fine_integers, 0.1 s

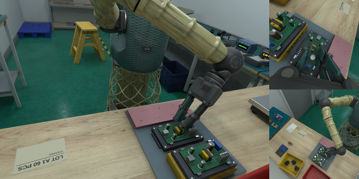R 774 13 69, 27 -52 -81, -88 -47 0, 23. Camera 1141 -246 441, -81 17 -56, 14 98 11
77361,1309,6910,23304,-14054,7464,2282

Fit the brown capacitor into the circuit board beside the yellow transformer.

77328,1421,7584,23305,-14057,7464,2282
